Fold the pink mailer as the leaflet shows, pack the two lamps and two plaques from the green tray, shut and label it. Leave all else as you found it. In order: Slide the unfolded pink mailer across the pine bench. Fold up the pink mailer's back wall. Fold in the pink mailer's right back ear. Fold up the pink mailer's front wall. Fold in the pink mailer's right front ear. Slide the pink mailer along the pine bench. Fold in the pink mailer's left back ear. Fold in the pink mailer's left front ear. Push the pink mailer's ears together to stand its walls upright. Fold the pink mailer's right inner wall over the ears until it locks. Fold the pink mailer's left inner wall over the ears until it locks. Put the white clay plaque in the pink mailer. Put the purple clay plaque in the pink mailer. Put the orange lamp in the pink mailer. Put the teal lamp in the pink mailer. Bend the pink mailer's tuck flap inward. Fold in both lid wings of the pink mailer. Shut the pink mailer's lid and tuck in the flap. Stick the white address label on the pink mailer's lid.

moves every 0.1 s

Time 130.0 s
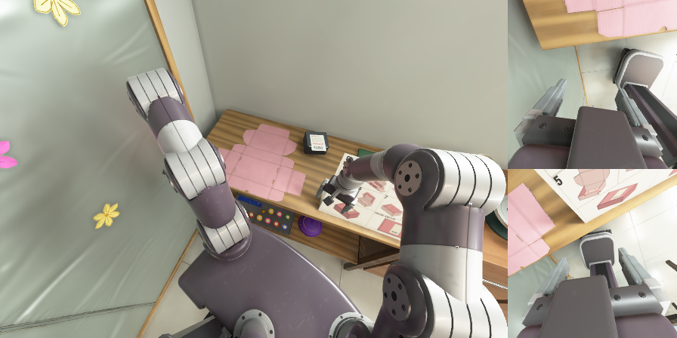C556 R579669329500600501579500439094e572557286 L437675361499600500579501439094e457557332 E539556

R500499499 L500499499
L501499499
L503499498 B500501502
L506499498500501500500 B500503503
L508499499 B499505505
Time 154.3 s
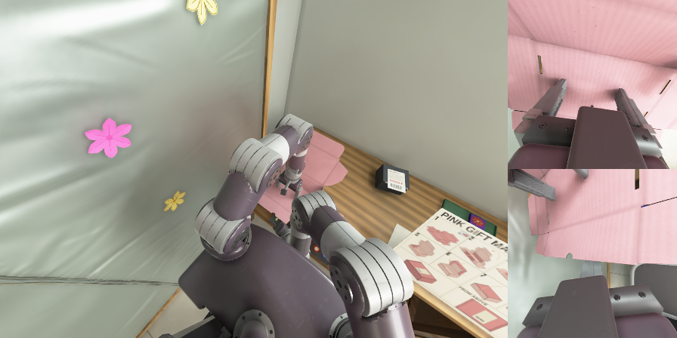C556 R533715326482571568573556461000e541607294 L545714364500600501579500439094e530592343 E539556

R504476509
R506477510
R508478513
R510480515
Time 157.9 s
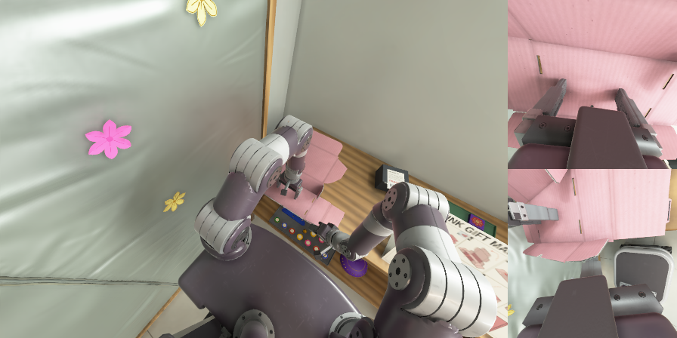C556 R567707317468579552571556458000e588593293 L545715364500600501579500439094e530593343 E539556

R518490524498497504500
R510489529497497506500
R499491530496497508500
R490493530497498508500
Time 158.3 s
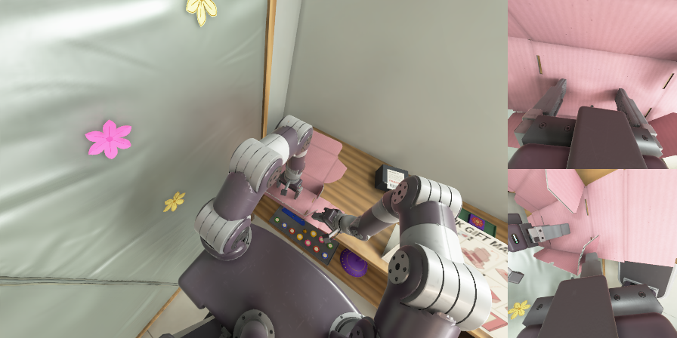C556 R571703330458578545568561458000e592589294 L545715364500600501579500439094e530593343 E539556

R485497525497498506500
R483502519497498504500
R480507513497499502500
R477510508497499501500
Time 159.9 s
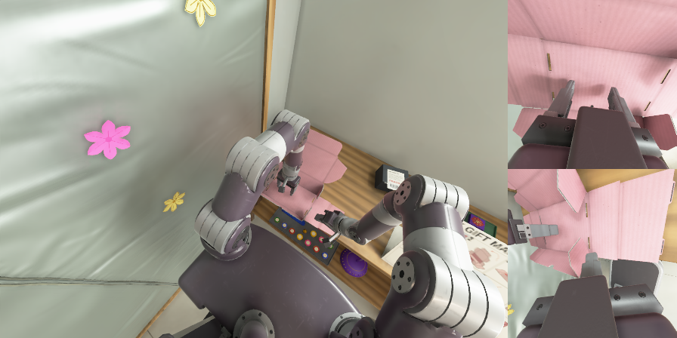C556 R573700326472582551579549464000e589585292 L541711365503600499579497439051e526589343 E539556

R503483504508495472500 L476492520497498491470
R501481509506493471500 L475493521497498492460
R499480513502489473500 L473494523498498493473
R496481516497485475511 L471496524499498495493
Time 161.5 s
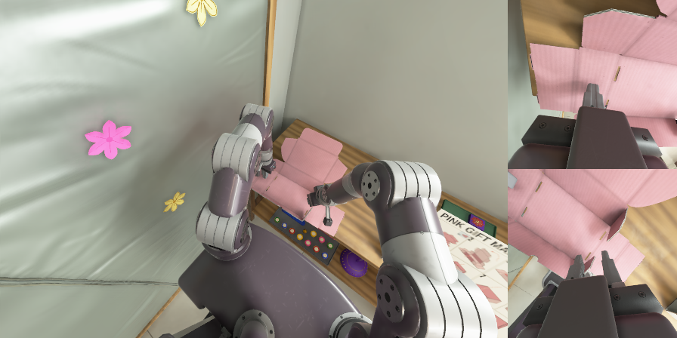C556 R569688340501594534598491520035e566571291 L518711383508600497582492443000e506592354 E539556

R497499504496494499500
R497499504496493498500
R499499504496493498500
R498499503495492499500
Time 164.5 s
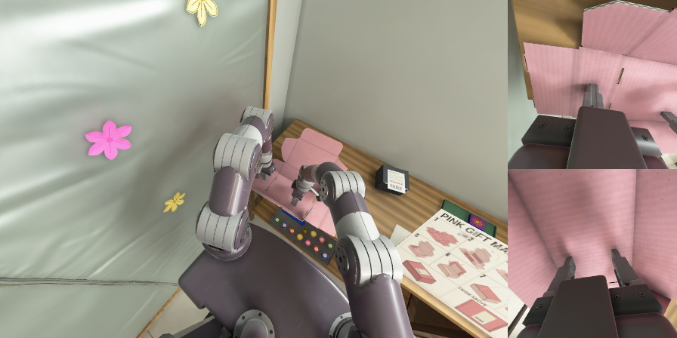C556 R558714354500600501557500582070e560604308 L518715382508600496582492443000e506595354 E539556

R509501489 L510499492
R513501487 L513499489
R514501486499501500500 L514499488500501500500
R514501486 L514499488
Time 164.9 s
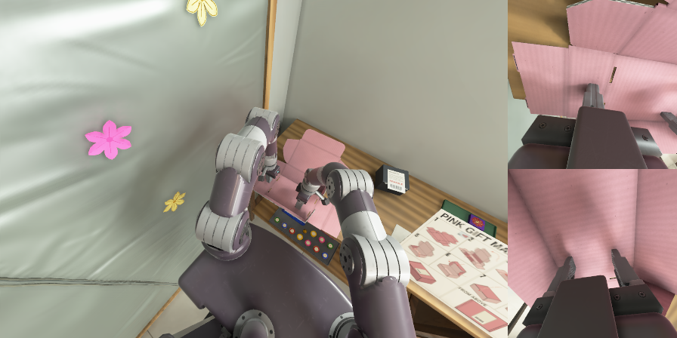C556 R563715349500600501557499582070e562601308 L524715378508600496581492442000e510594353 E539556

R513501485499501500500 L513499488
R513501486 L513499488500501500500
R513501486499502500500 L513499488
R513501486 L514499488
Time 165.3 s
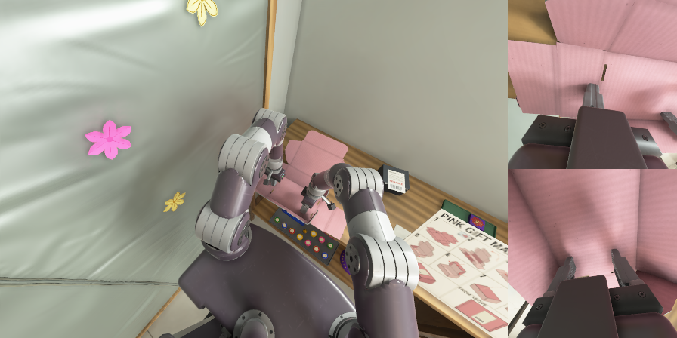C556 R569715344500600501559499581070e566599307 L530715373507600496581492442000e515593350 E539556

R514501486 L514499489500501500500
R514501486 L514499489
R513501487499501500500 L514499489
R513501486 L513499488500501499500
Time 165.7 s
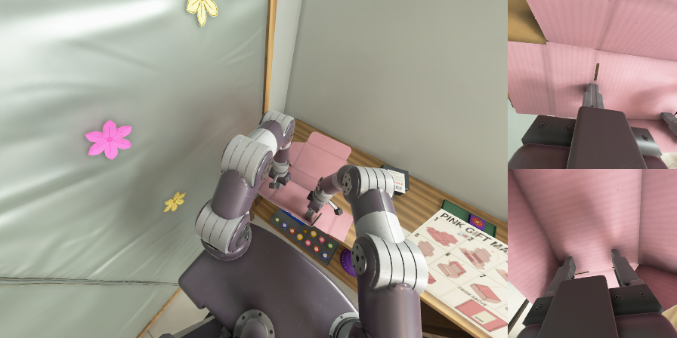C556 R575715339500600501559499581070e570596306 L536715369507600496580492441000e519593348 E539556

R513501486499502500500 L513499488
R513501486 L514499488500501500500
R513501487 L514499489
R513501487499501500500 L513499489500501500500
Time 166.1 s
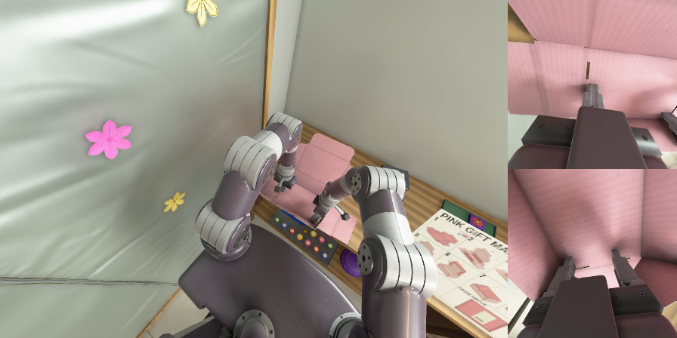C556 R580715335500600501560499580070e575595305 L541715365507600496579492440000e524593345 E539556

R513501486 L513499488
R514501487499501500500 L514499488
R513501487 L514499489500501500500
R513501486499502501500 L514499489
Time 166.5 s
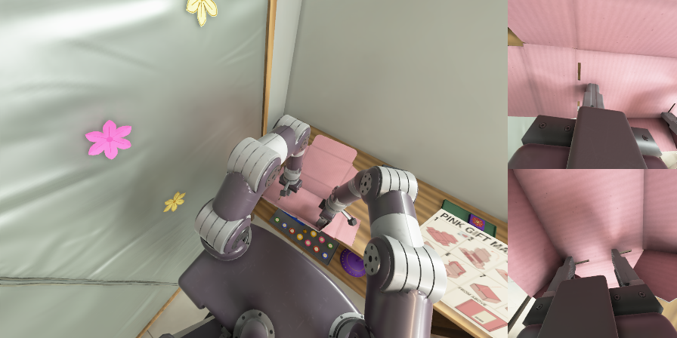C556 R586715329500600501561500579070e579593303 L548715360507600496579492439000e528592342 E539556

R513501487 L514499488
R513501487499501500500 L513499488500501499500
R510501489 L510499491
R507501491 L508499494
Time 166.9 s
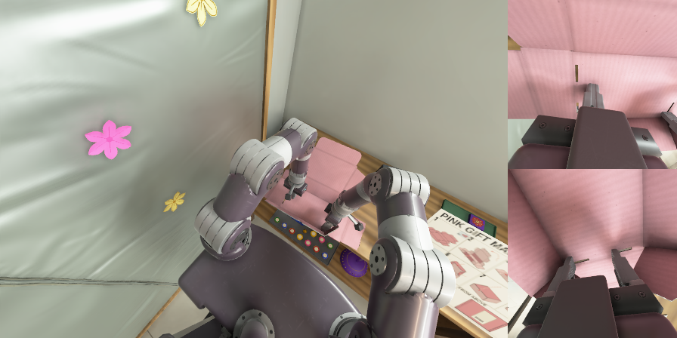C556 R591715325500600500562500579070e583592302 L553715356508600496578492438000e532592339 E539556

R504501495 L504499496
R502500498 L501498498
R500495499 L500493499
R500490499 L499489500499500500500
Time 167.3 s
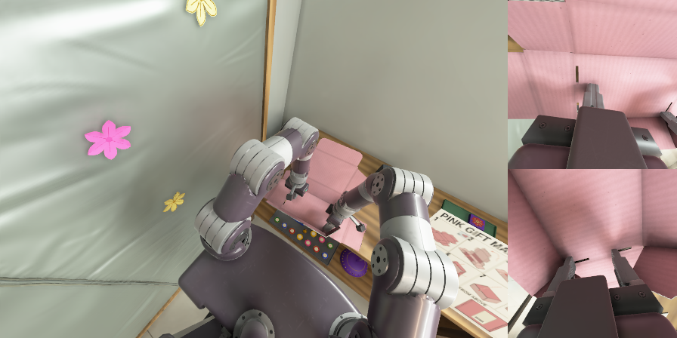C556 R591713324500600500562500578070e584591301 L553713356508600496578491438000e532591338 E539556

R500491500 L496489505497500495500
L494491510495500488500
L493493513494499485500
R499499500 L493493514494499485500
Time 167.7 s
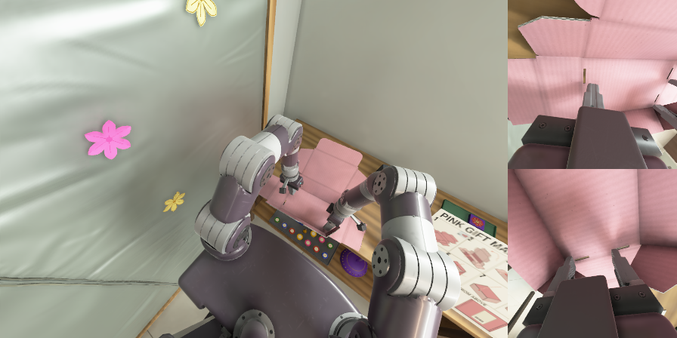C556 R591712324500600500562500578070e584590301 L551710360521597490576477440000e523591341 E539556

L494493514494500485500
L494493513494500485500
L493493513494500486500
L492493513494500486500
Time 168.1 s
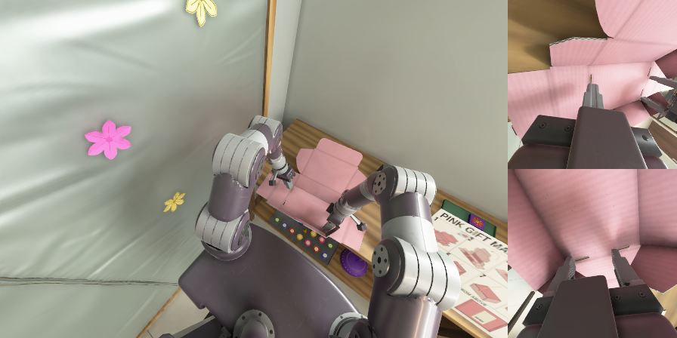C556 R591712324500600500562500578070e584590301 L548707367544587481568453443000e511595345 E539556

L493493513494499485500
L493494513494499486500
L496496507497500492500
L499498501
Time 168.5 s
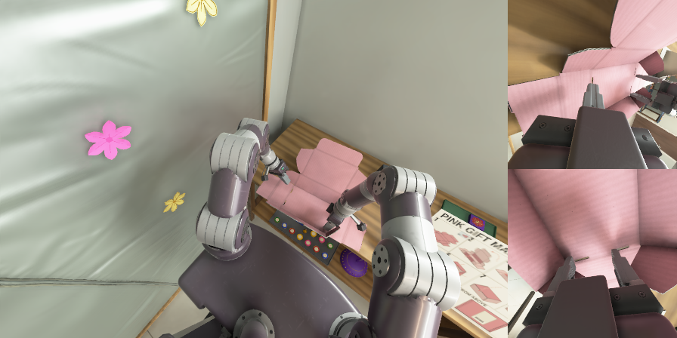C556 R591712324500600500562500578070e584590300 L545706371558578476559439447000e503601349 E539556

L500499499500500500500
L500499498
hold
hold
R484498515500494500500 L497501496503499506500
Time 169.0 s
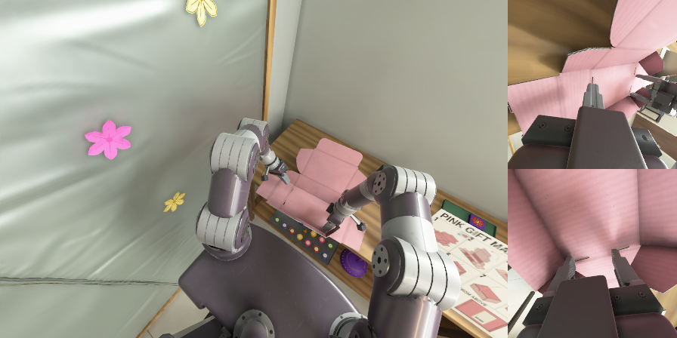C556 R591712324500600500562500578070e584590301 L545706371558578476559439447000e503601350 E539556

R468497532500489500500 L494504494505497512500
R462498539500491500500 L492505493505497515500
R464499537 L492505492505498515500
R478500523 L492505492506498515500
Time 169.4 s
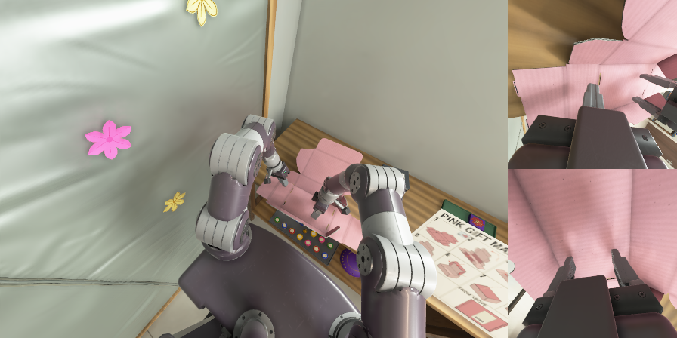C556 R577711339500600499553501585070e572594305 L542708368542589483572456446000e508595346 E539556

L492505492506497515500
L493504493505497515500
L493504493505498516500
L492505493506498516500
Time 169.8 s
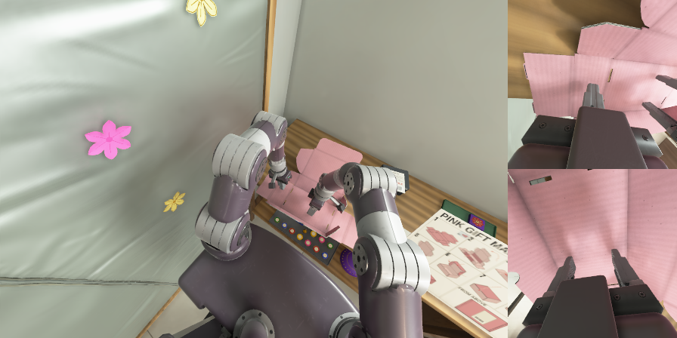C556 R575712342500600499553501585070e570595306 L539710366521597492582478446000e515590344 E539556

R499500499 L492505493505498514500
R500503499 L495507495503498508500
R500507499 L498509497
R500508499 L500510498
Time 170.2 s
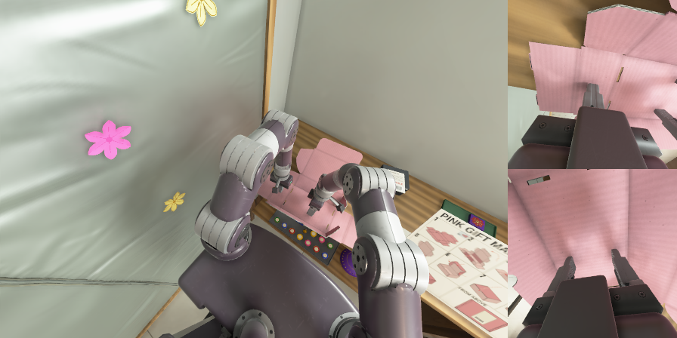C556 R574713342500600499553501585070e570596306 L537713364508600497585491448000e521590345 E539556

R500508498 L500509499
R502504497 L502505498501501500500
R505504494500501500500 L505503496
R509503491499502500500 L510503494499502500500
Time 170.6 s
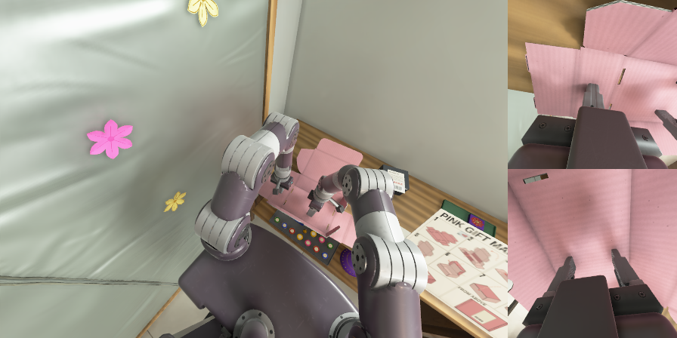C556 R576715342500600501553499585070e572598306 L538715364508600498584492447000e523592345 E539556

R511503488499503500500 L514503492499503500500
R511503487499504500500 L515503492500504500500
R511503486499504501500 L515504491500503500500
R511503486499503500500 L515503491499503499500
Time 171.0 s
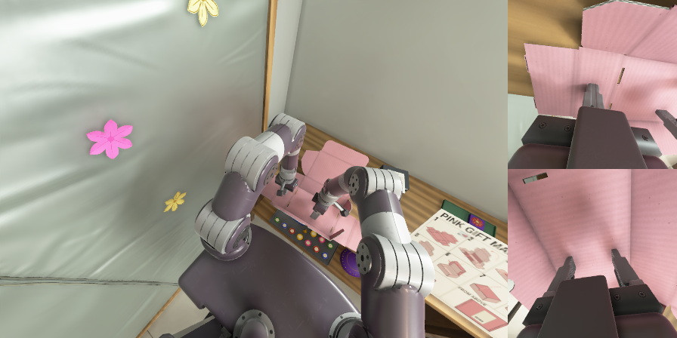C556 R580715338500600501557500582070e575596306 L544715362507600498582493443000e527592344 E539556

R511503486499503500500 L515503492499503499500
R511503487499504501500 L515503492499504499500
R511503487499504500500 L515503491499504500500
R511503487499503500500 L515504491499503500500
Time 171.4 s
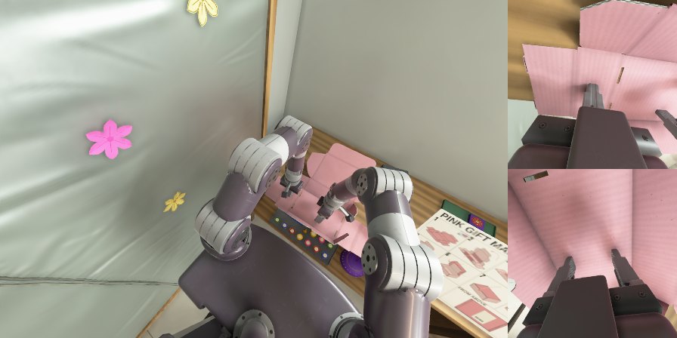C556 R585715333500600501561499579070e579594304 L549715359507600497579492439000e531593341 E539556

R510503487499503500500 L514503491500503499500
R509503489499503500500 L512503493
R507503492 L509503494499502499500
R504503494 L506503496
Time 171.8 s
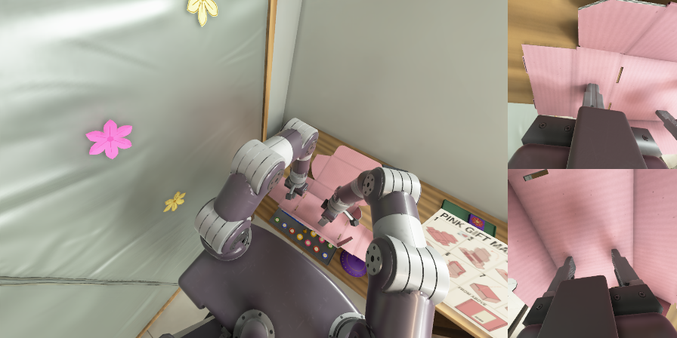C556 R588715330500600501563499577070e581593303 L554715357507600497577493437000e533593340 E539556

R502502497 L503502497
R501495498 L502495498
R501489497 L501489499499500498500
R502489493500499500500 L497487504497499494500
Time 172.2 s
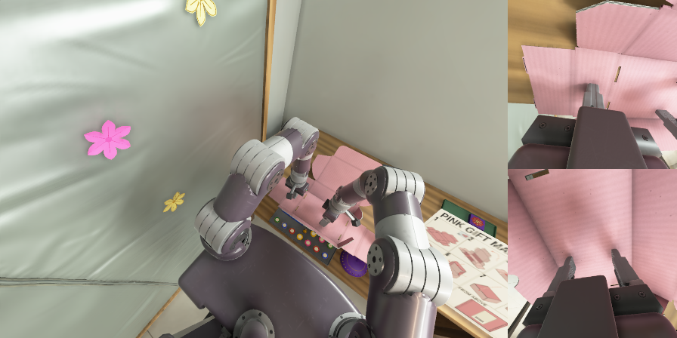C556 R588713329500600500563500577070e581591302 L554713357508600496577491436000e532591338 E539556

R503495488500497500500 L493490509495499488500
R502499491 L492492513494499485500
R501499497500499500500 L492493514493499485500
L492493514493500485500
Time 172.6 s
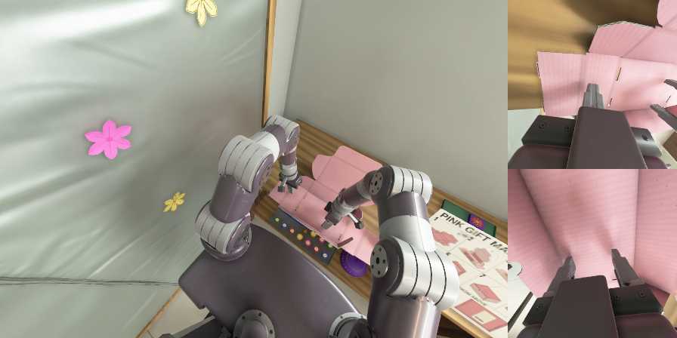C556 R589711326500600500561500579070e582589301 L550710362527596488574471439000e520592342 E539556

L492494514494499485500
L492493513494499486500
L492493513494499486500
L492493514494499485500
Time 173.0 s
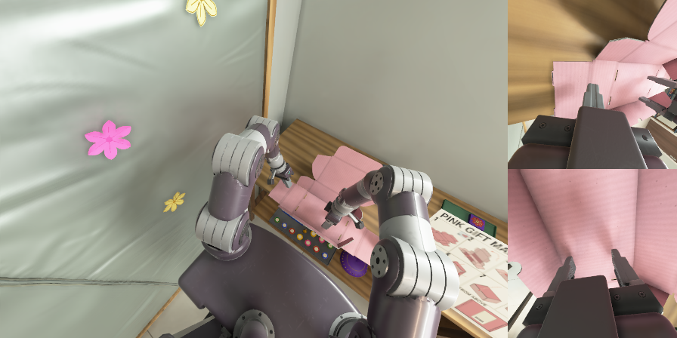C556 R589711326500600500561500579070e582589301 L547707368547586480566450444000e508597347 E539556

L492494513495499486500
L495496507497499492500
hold
L500499499500500500500
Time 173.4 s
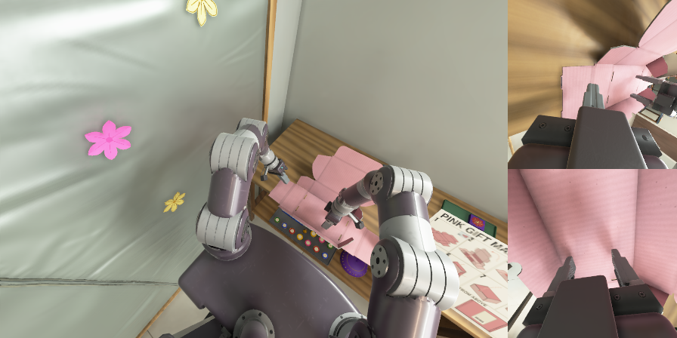C556 R590711326500600500561500579070e583589301 L545706371558578476560439447000e503601350 E539556

hold
L500499499
hold
R501501500 L509499508
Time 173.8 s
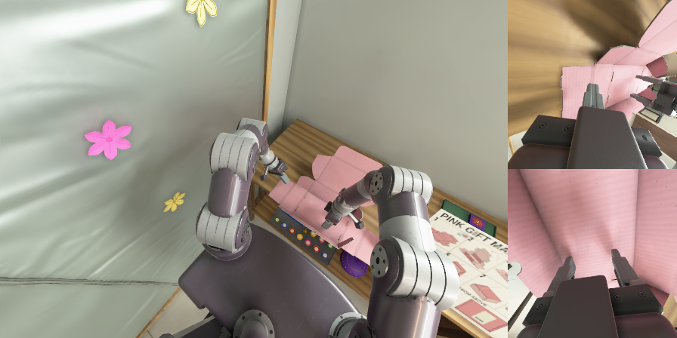C556 R589712326500600500561500579070e582589301 L544706372558578476560439447000e502601350 E539556

R502504500 L523500524500500502500
R503506500500499500500 L534502533
R504507501 L539505534500499502500
R503507500 L540511518498500501500
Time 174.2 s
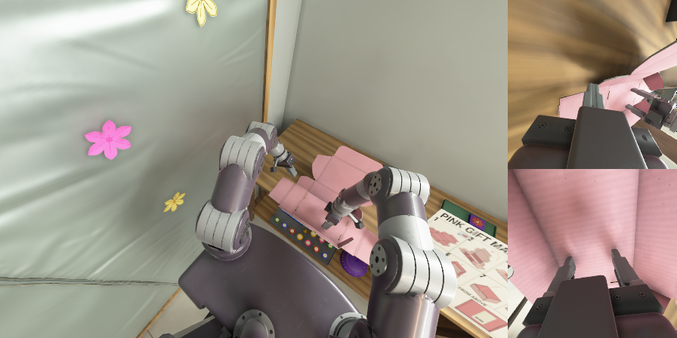C556 R591714326500600500560500580070e583592301 L557707385556579476561441448000e510610354 E539556

R503506500e501505502 L538520492494501500500e523533503
R502506499 L523513475494501499500e517512502
L502492472497501499500
L492479470499500499500
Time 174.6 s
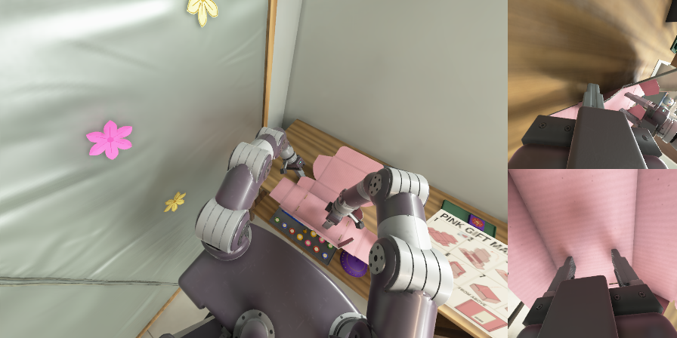C556 R592715327500600500560499580069e584593302 L566710379556577469560437451000e517614355 E539556

L492480469501499498500
L499482471502498496500
L507485472503498495500
L513490473504498496500
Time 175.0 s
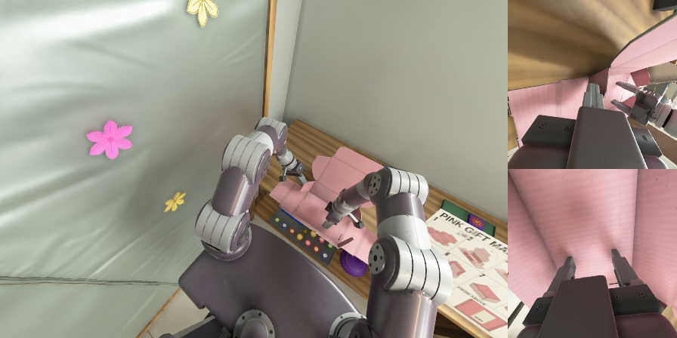C556 R592715328500600500560500580069e584593303 L566703367561575473558435450000e516600350 E539556

L518498475505498497500
L521506479505498498500
L522511485506498498500
L522514491505498498500
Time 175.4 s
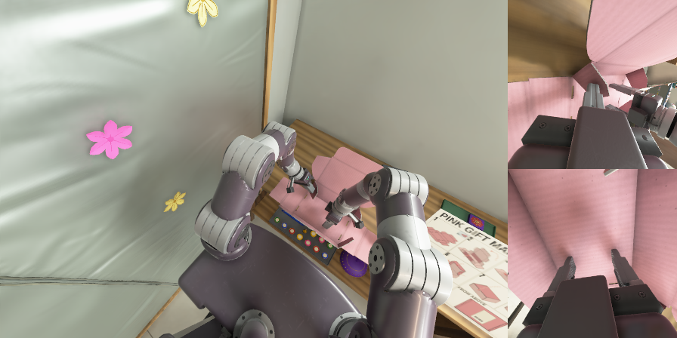C556 R592715328500600500560499580069e584593303 L575705359564575482557438447000e522600343 E539556

L521516497504499498500
L516513501503499499500
L508506501
L494494501499500500500
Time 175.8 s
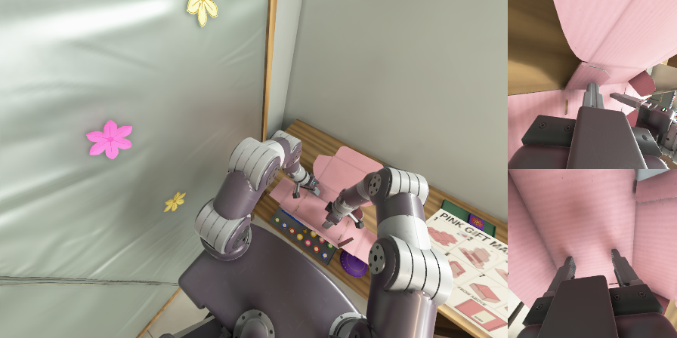C556 R592715328500600500560499580069e584593303 L581710359565574486557439445000e525605341 E539556

L476481501497501499500
L467477508496501499500
L468483519
L469495525500501501500
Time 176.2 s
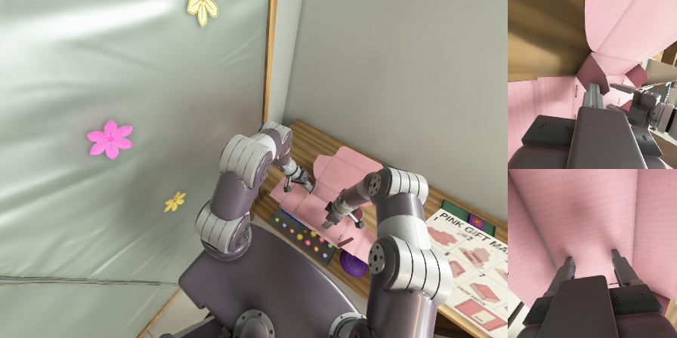C556 R592715328500600500560499580069e584593303 L570702363566573482556436447000e517598345 E539556

L466506522
L461510509501500503500
L455507492501500504500
L452503480502500504500
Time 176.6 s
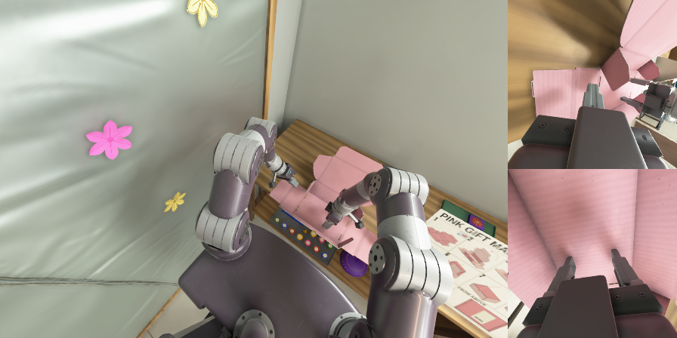C556 R592715327500600500560499580069e584593302 L555705367564575483557438446000e507599348 E539556

L452502474502499504500
L455502470502499504500
L458502465502500504500
L464503460502500504500
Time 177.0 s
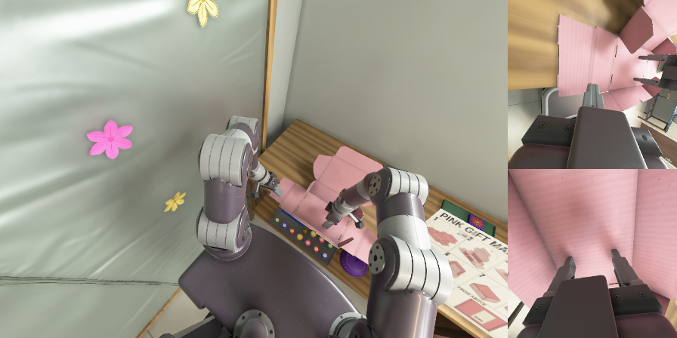C556 R592715328500600500560499580069e585593303 L533706353560579486561443445000e496594344 E539556

L471505456502500503500
L489509457502500502500e496502485
L516516463e518512493
L529511481e529509500
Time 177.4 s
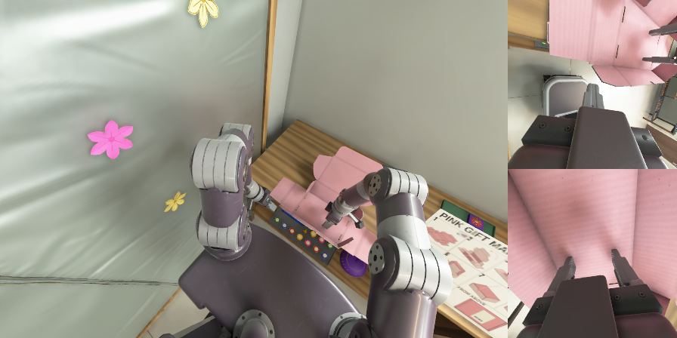C555 R592715328500600500560499580069e585593303 L530711336558581488563446444000e496595338 E539556

Re500505500 L529493507497501500500e524495508
Re500506499 L526481521494502499500e518486513
Re500506498 L526481519492503500500e518488514
L528485511492503500500e520491509
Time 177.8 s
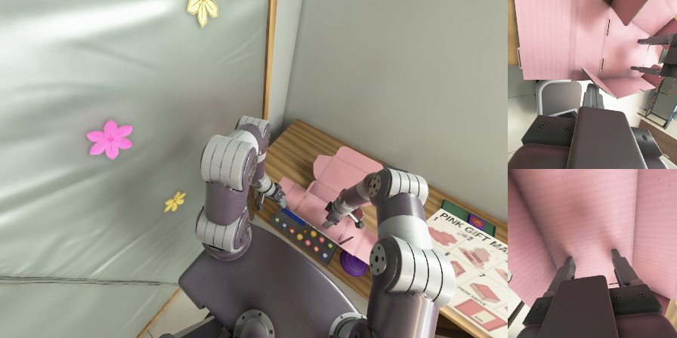C556 R592715328500600501560499580069e584594302 L539707341558580483562443446000e505591342 E539556

Re500506500 L531488501492503501500e523495506
L530493494492502501500
L527499490494502501500
L522504487496502502500
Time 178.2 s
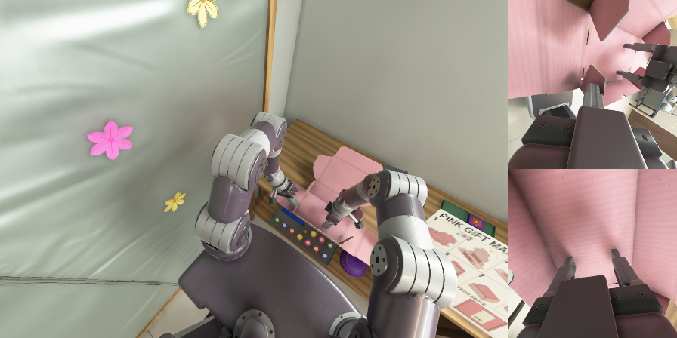C556 R592715328500600500560499580069e584594302 L553704340555578470561438451000e515591344 E539556

L517508483498501503500
L512512479498501503500
L508514476498501502500
L504511481498500501500
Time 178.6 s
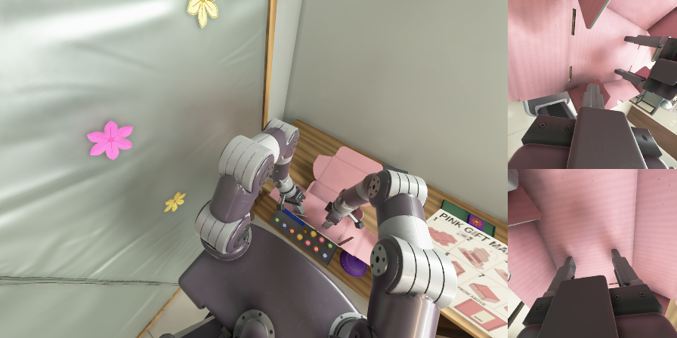C556 R592715328500600500560499580069e584594302 L559708334551579466562439452000e522595340 E539556

L500505490
L497495506502500499500
L493484526505499497500
L485481533505498497500
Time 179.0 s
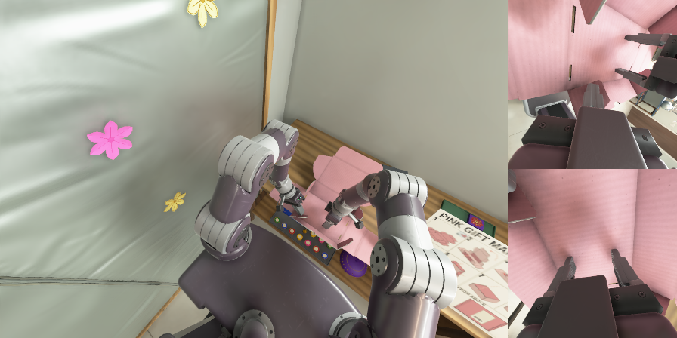C556 R592715328500600501560499580069e584594302 L558707335553579468562439451000e520593341 E539556

L476486525
R500500498 L470491518502499502500
R500491498 L465494517505499505500
R502486497500499500477 L476490519509499510510
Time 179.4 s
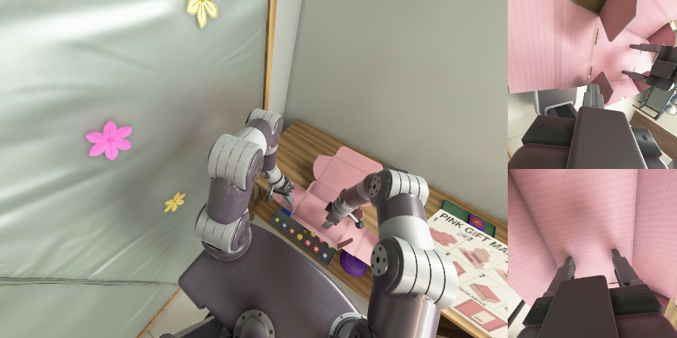C556 R592714327500600500560500580070e583592301 L545702344552581474564443449000e509587344 E539556

R504488495 L497480518512500517500
R506494494500500500475 L515475514512500521519
R507496495 L526478508510500522500
R506497496500500501476 L528484503509501522527
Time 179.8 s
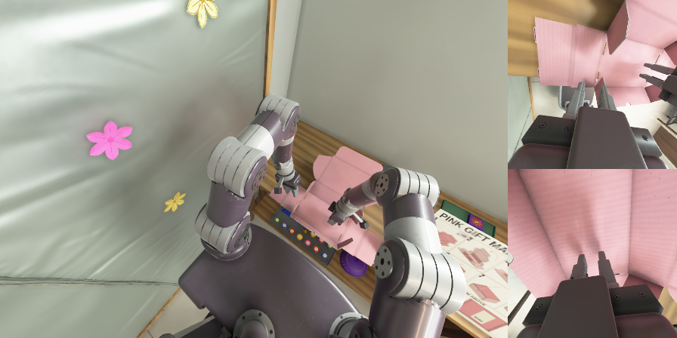C556 R594711326500600500560500580024e585589300 L549693351527596488576471442029e521573338 E539556

R504497497 L523493499509501519500
R504497496 L520499498508500516500
R503497496 L517500499508499513500
L509499500
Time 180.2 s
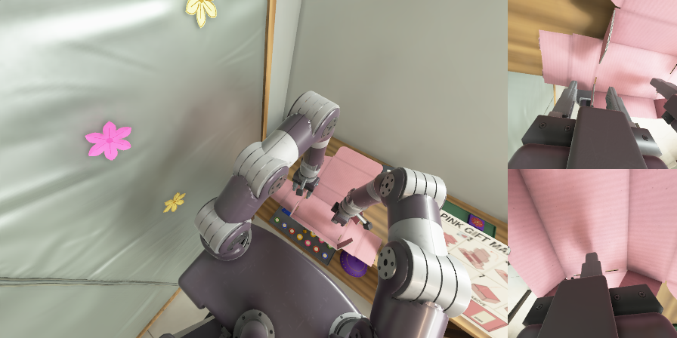C556 R595710324499600500560500580000e586588298 L558692351502600498580498440056e537570333 E539556

L503499500502500502500
hold
hold
R503481499500500500523 L500518501
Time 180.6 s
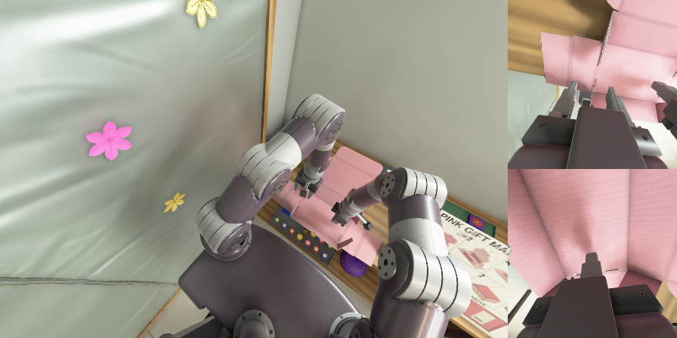C556 R596710324499600500560500580000e587588299 L559692351500600500580500440056e539570332 E539556

R507464499500501500540 L502536501
R510458498500501500540 L503543500501501500500
R512461496499501500536 L503540500
R520472491498501501500 L501525500
